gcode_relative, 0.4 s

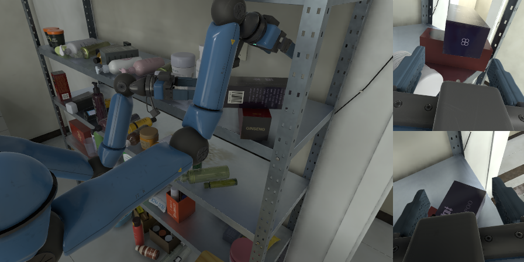R 749 -290 1586, 84 -26 -48, -30 -95 0, 94. L 626 -84 1458, 61 -79 -1, -79 -61 0, 94. Camera 73 -579 1750, 64 57 -52, 67 -74 2

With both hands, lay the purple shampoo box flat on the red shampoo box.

M2
